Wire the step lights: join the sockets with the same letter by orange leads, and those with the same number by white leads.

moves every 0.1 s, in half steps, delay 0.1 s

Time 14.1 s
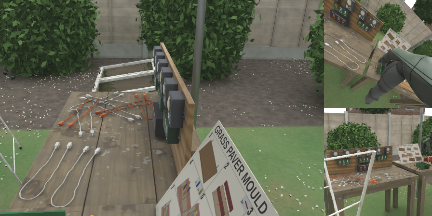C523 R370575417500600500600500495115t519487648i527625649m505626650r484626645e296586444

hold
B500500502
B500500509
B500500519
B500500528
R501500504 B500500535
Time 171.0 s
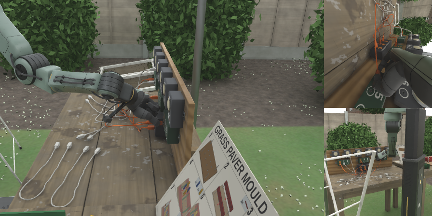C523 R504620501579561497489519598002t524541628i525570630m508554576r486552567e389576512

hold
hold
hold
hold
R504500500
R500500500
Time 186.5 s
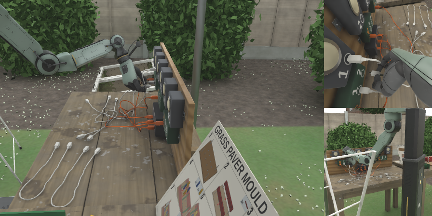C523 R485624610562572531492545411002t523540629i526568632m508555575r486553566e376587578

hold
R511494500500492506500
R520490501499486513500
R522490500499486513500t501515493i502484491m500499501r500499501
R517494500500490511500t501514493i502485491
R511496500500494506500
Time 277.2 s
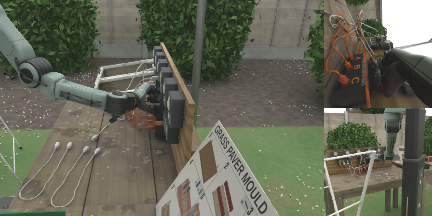C523 R502620544574556538492452587016t522531629i523580631m508553582r487548573e387582523

Rm500500507r500500506
R497498499m500499506
R488496498
R476492494
R462488491499504503500
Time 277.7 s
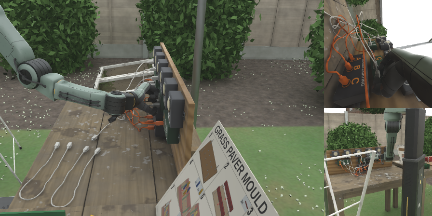C523 R500620544573556538492452587014t522532628i523580630m508552589r487548579e386583523

R454484488498508507500
R454486486497514514500
R460488486495520519500
R462490485496524523500
R461492483497526525500
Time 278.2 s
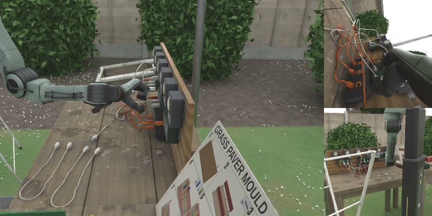C523 R487616539569568525512455589014t522532628i523580630m508552589r487548579e368596528

R459494478497526525500
R460496475500526526500
R462500474502526527500
R466502473504526526500
R467506470505528524500
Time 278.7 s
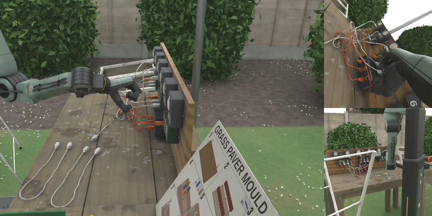C523 R477616532556582510542462583015t522532628i523580630m508552589r487548579e360600530

R467506470505528524500
R467508470508526525500
R470508467510526524500
R472512466510528524500
R472512468511528522500
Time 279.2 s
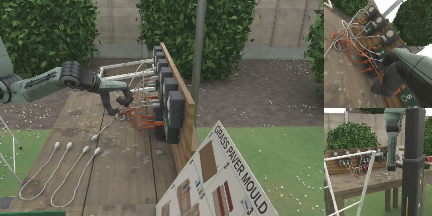C523 R467619523537593505569469565015t522532628i523580630m508552589r487548579e354602531

R474512467513528521500
R473514465513528521500
R473514465514528520500
R476516466516528518500
R476518466516528518500
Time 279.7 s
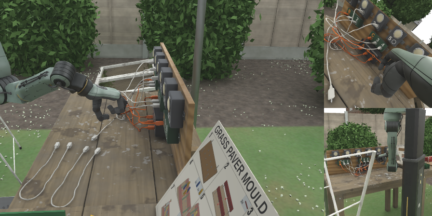C523 R458623513519598511590478537015t522532628i523580630m508552589r487548579e351603530

R477518468517528517500
R479518468517528515500
R479520468519528514500
R479520468520530513500
R479520468520530512500
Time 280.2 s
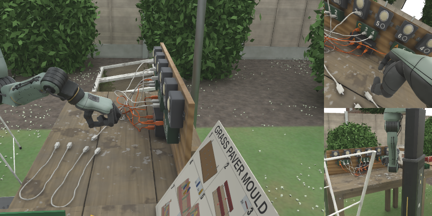C523 R452629505510596525599488507015t522532628i523580630m508552589r487548579e348604529

R479522468519528510500
R479524469521528509500
R482524471520530507500
R483526472520530507500
R483530472521528505500
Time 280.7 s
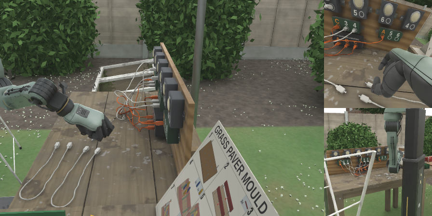C523 R447635498511591540598497480015t522532628i523580630m508552589r487548579e345604529

R483532472519526503500
R485536478512518502500
R489538483504508500500
R494528490
R499512496
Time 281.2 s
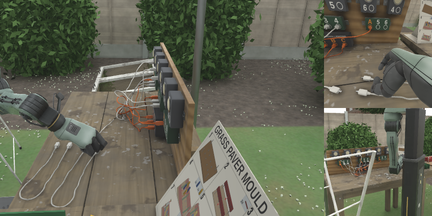C523 R443644492517586548593502464015t522532628i523580630m508552589r487548579e341605529

hold
hold
hold
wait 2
R504510520500500506500t500503500i500497500
R509522539503500512500t500504500i501495500
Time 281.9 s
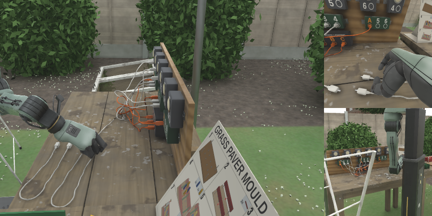C523 R443645493515586548593504464014t522533628i523580630m508552589r487548579e341605530

R510528541503498512500
R508530531502498510500i500500501
R505526517t501504498i501495498m500500499r500500499
R501522508t500498500i500499500m500500501r500500501
R500518504t500500501
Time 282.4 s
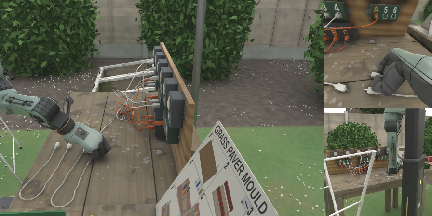C523 R445653501508586550593511465006t523538627i524574630m508552589r487548579e342605531

R499512503t500504499i500495498m500500499r500500499
Rt501513495i502488494m500500496r500500496
Rt499500501i500501501m500501500r500499500
Ri499505502m500500502r500500502
R501504502t498496502i499506502
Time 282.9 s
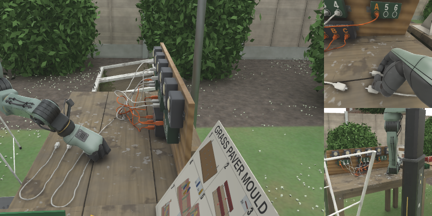C523 R445654501508586550593511465005t524539628i524573630m508553589r487548579e342605531

Ri499503501
Rt498502500i500498500
Rt499505500i501495500
Ri501495500
Ri500495500
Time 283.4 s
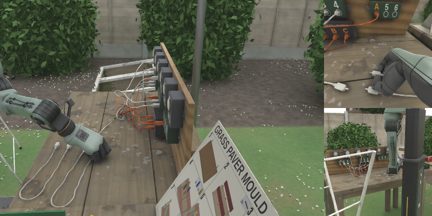C523 R445654501508586550593511465003t523540629i524573631m508552590r487548580e342605531

Rt500503498i501495497m500500499r500500499
Rt501512493i503487492m500500497r500500497
R498506501t502521487i505479486m500499496r500500496
Rt502522487i504478485m500500496
Rt502523487i504477485m500500496r500500496
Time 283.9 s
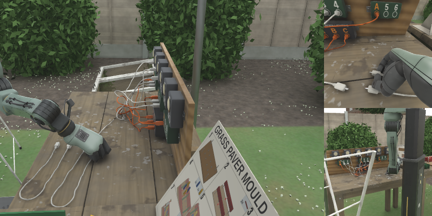C523 R445654501508586550593511465000t524542627i524571630m508552586r487549576e342605531

Rm500500496
Rm500500496r500500497
Rm500500496r500501497
hold
Rm500500496r500501497
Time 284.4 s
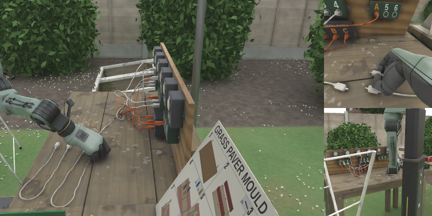C523 R445654501508586550593511465000t524542628i525571630m508552580r487549572e342605531

hold
Ri505476485m500501497r500501497
hold
R498502501
R498490501m500501499r500501499
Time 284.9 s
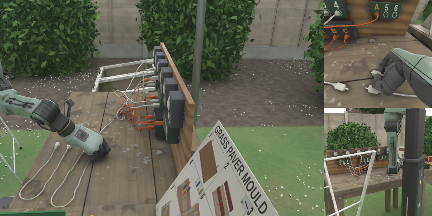C523 R445654501508586550593511465001t524542628i524571631m508553576r487551568e342605531

R500474500501502502500
R504456499501508504500t502521488i505478485
R505448496504514505500t501517491i504481488m500501499r500501498
R510450492505522507500t500513494i503485491m500501498
R515454490508530510500t500513493m500501499
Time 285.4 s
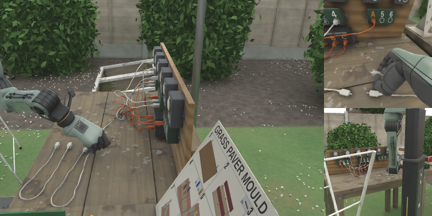C523 R446643500511586551588515456001t523542628i524571631m508555575r487552566e343605531

R521458487509532512500t501516492i504483489
R527462487511532511500t501518490i504480487m500499501r500500501
R533466485510534509500t502521488i505478485
R534470482510534509500t502523487i505476484
R536474483510534509500i505476483m500500501
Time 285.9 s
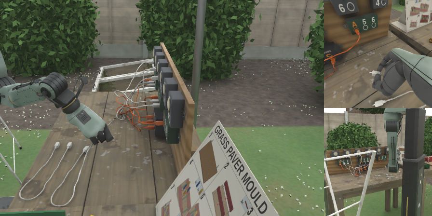C523 R454632496520582554568528432001t523542628i525571631m508554575r487552567e350603528

R539478485511534506500t502524487i505475483
R541482484511534506500
R541484484511534506500
R544484485510534505500
R545488489512534504500
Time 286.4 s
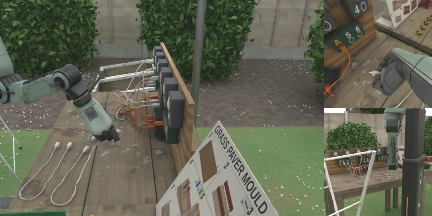C523 R466627492533577555541540418001t523542628i524571632m508554576r487552567e360599525

R545490489512534504500
R544490491512534504500
R544490491512534502500
R546492492512534502500
R547494494513534499500
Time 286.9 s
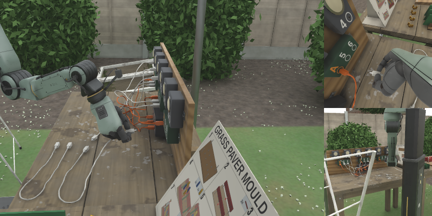C523 R480625489548572551512552415001t523542628i524571632m508554576r487552567e370593523

R548496496513534499500
R549496498511532500500
R549496500508526499500
R546498503506516498500
R540498504
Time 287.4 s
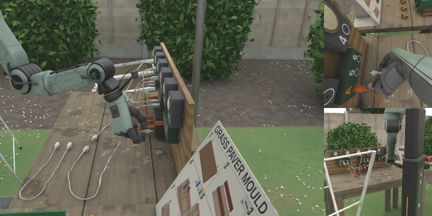C523 R494624488561566544492560420001t523542628i524571632m508554576r487552567e380587522

R522498500
hold
R500498500t502522488i505476483
Rt502518491i504479486m500501499r500500499
Rt501514493i503483489m500501497r500501498
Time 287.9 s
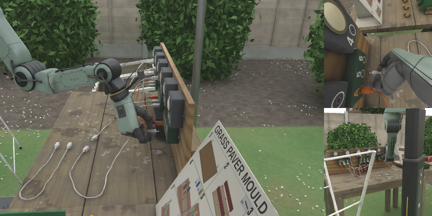C523 R497623488561566543491560420001t523542628i524571632m508554575r487552567e383585522

Rt500510496i502486492m500501498r500500499
Rm500499500
R498500501t502511495r500500501
hold
hold
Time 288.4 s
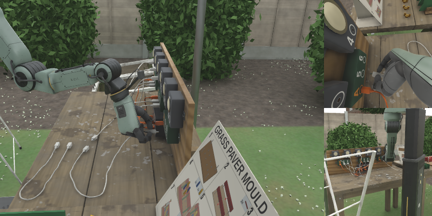C523 R497623488561566543491560420002t521541630i524569631m508554574r487552566e383585522

hold
hold
hold
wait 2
Rt502513493i502489493m500500501r500499501
hold
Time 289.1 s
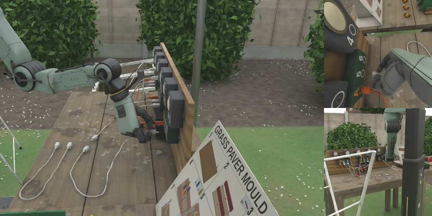C523 R497623488561566543491560420002t522541630i524569631m508554574r487553566e382585522

R509494496500492506500
R521484494499482513500
R526484494499478513500t503516491i503487492
R523490497500482511500i503486492
R515494500498490505500t502513493i502489494
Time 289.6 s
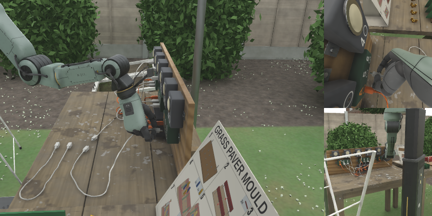C523 R500621488550571550497559419002t523541630i525569630m508554575r487552567e390578518

R509496501498496501500t502516492i502487493
R507500502t502513493i502489494
R509498501i502489494
R512498502t502515492i501486493
R512502502t503518490i502484490
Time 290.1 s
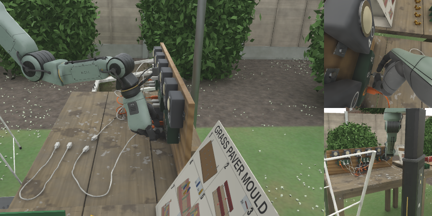C523 R503621488547572551498559419001t522541629i525570631m508554575r487552567e394574517

Rt504520489i504482489
Rt503519490i504483490
Rt503521488i504480488
Rt502518490i503483490r500501499
Rt502515492i503486493m500501499
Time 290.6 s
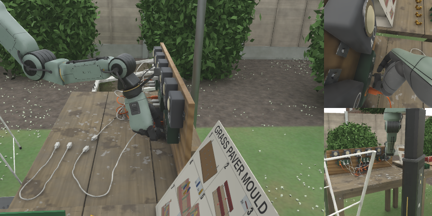C523 R504621488547572551498559419001t522541630i524569631m508554575r487552567e394573517

R492500501
R476500499t501505499i498497500
R459502495498498501500t502505498i499496499
R457504493496494500500t501498502i499502503m500498515r500496513
R473504496496496500500t501501501i499500502
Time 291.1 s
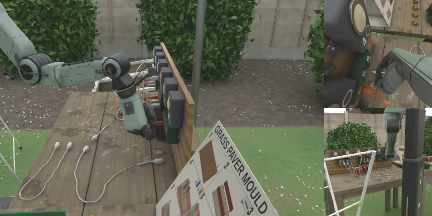C523 R498621487546573551499558418000t521548627i526562629m508555575r487552567e390577517

Rt501502500i500499500m500499512
Rt502508496i501493496m499500500r500501500
Rt502509495i502492495m500500496r500500496
Rt501504498i501496498
R498502501497500499500t501501499i500500501m500500497r500500498
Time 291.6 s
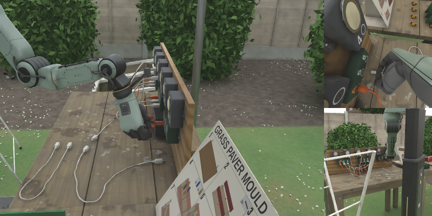C523 R496622487546573550500556417000t522548628i526562629m508553585r487549575e388580518

R496514500487498499500t500496500i499505501m500499500r500501500
R494526500475498497500t500489501i498513501m500500503r500500503
R492530501468498495500t500485501i498517500m500499504r500499505
R491532499466498496500t500487502i498514500m500500503
R491532499468498495500t501493500m500500503
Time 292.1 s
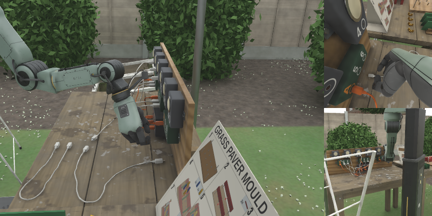C523 R494627486547581536503539408009t522536629i524576630m508552587r487548579e384585523

R494532500468498495500m500501502
R496532500468498495500
R496532501468500495500i500499500
R496536501473500496500
R499540503480498497500
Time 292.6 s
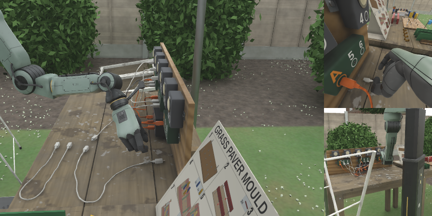C523 R493638485550586510506508400015t523532629i523580630m508553590r487548580e376592532

R503540501488500498500
R508534503
R507518502
R503504501
hold
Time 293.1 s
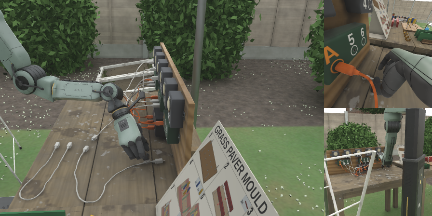C523 R494645485550586505506503400015t523532629i523580630m508553590r487548580e376592533

hold
hold
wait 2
R521512505495498498500
R540526508490498497500t500503499i501497499m500500499r500500499
R540532508488500498500t499501500i500499500m499500500r500501500
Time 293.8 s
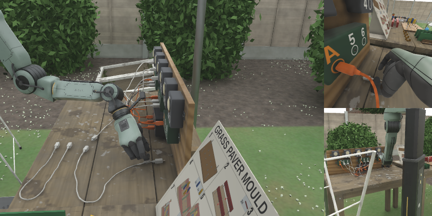C523 R496646485551586505507501400015t523532629i523580630m508553590r487548580e378591533

R531532507490500497500t500502499i500498499m500500499
R519528505t500505498i500495498m500500497r500500498
R510522503t500499500i500500501m500500501r500499500
R503516501t500503500i500497500m500500499r500500499
R500512500t500498502i500502502m500500502r500500502
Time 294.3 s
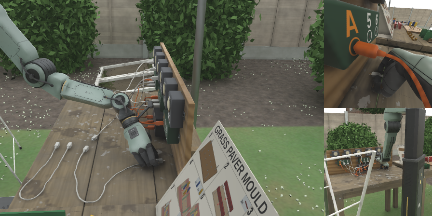C523 R503654487552585499507495400009t523536627i524576629m508552587r487548578e387585533

Ri500501500r500500501
hold
Rt499498501
Rt499497501
Rt499500501i500499500
Rt499503501i500495500
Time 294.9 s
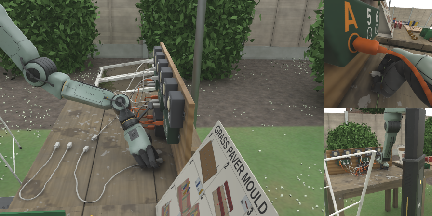C523 R503655486552585499507495400010t523536628i524578630m508552589r487548580e387584533

hold
R500506500i500495500
Rt499503500i500495500
Ri500495500
Ri500495500
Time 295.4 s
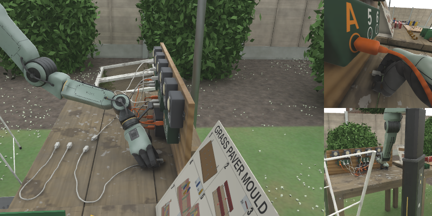C523 R504655487552585499507495400004t523539628i524572631m508552589r487548580e387584533

Rt500502499i501496498
Rt501513494i503486492m500500497r500500497
Rt502523488i505478486m500500496r500500496
Rt503525487i505477485
Rm500500496r500500496
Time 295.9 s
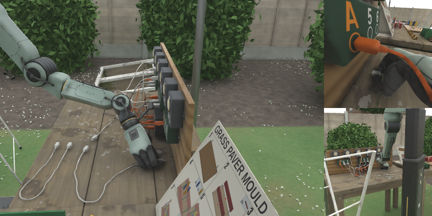C523 R504655487552585499507495400002t523540628i525569630m508553586r487548577e387584533

Ri505476484m500500496
Rt503526486m500500496r500500497
Rm500500496r500501497
hold
Rm500500496r500501497
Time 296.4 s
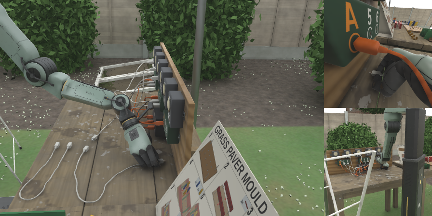C523 R503655487552585499507495400001t523540629i525569631m508553581r487549572e387584533

hold
Rm500501497r500501497
R497504499
R490498497
R483490494r500502499
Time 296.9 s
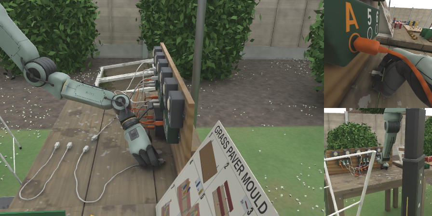C523 R503655487552585499507495400002t523540629i525569631m508554576r487550568e386585533

R473476491503500501500t502524486i504477484m500501499
R468464489509502501500t502520489i504480487m500501498r500502498
R468464489521504498500t501515492i503484490m500501497
R474466493532506498500m500500499
R478464494536508499500t502518490i504482488
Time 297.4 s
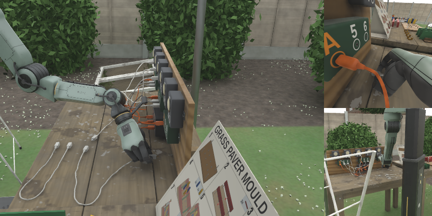C523 R495647484553585508504506400002t523540629i524569631m508555574r487553566e377592531

R483460496536508499500t502521489i504480487m500500501r500499501
R487460499536508499500t502523487i505477485m500500501
R491460499535508497500t503525485i505475483
R496458500535510497500
R501456502536510499500m500500501
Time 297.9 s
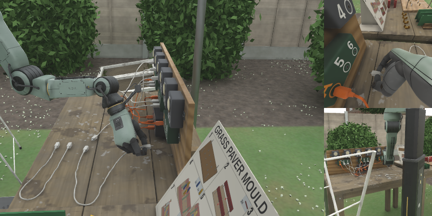C523 R491636485556577530497539408002t523541629i525569632m508555575r487552567e376591526

R507456506533508498500
R514458507529508497500
R521464509517506500500i505476483
R523470510t502523487i504478485
R516482509t502519490i504481488m500500498r499501499
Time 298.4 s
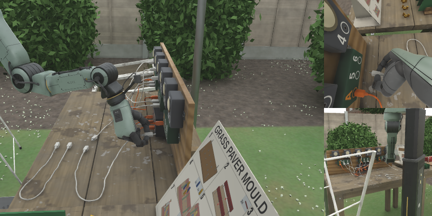C523 R495625487561567543492559420002t523541629i525569632m508555576r487552567e382586521

Rt501514493i503485492
Rt501513494i503486493m500500499
hold
R500500500
Rm500500501r501499501
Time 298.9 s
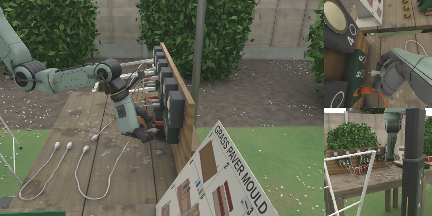C523 R496624488560567543492559420002t522541629i528568632m508555574r486553566e383585521

hold
hold
hold
R510494503500494504500
R519490503499488509500
R520490503499486509500t502514493i499485491
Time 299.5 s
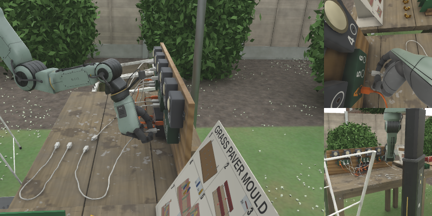C523 R497623488559568544492559420002t522541629i528568632m508555575r487552567e384584521

R518494502499490509500t502513494i499487492
R513496501
R509498501
R507502502i503486492
R509500501
